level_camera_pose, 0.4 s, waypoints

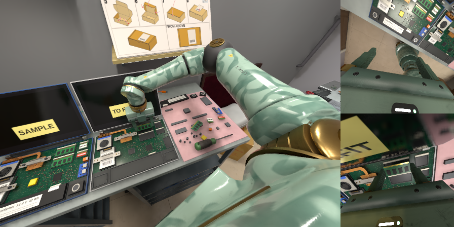R -127 438 342, 0 100 0, 94 0 33, 67. L -415 205 9, 0 100 0, 81 0 59, 110. Base. Head -36 46. Camera 477, 0 72 69, 100 0 0
R468610335500600500594500533067 L396551252500600500581500559110 B500500500 E500500

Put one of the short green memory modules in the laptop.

R468612336500600500594500533057 E501500
